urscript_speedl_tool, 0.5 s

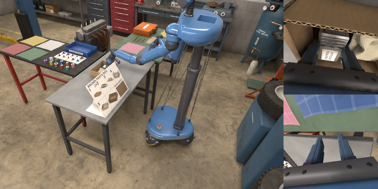R 159 1011 2090, -41 90 11, 82 42 -38, 37. L -306 1058 1765, -34 93 15, -40 -1 -91, 55. Base. Camera 1093, 4 62 78, 100 -6 0

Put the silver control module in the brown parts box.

speedl(in_tool([0.000, 0.000, 0.000, 0.00, 0.00, 0.00]), a=5) # right
rq_move(156) # right
speedl(in_tool([0.006, 0.000, 0.016, 0.00, 0.00, 0.00]), a=5) # left
rq_move(134) # left
set_base([0.000, 0.000, 0.000])
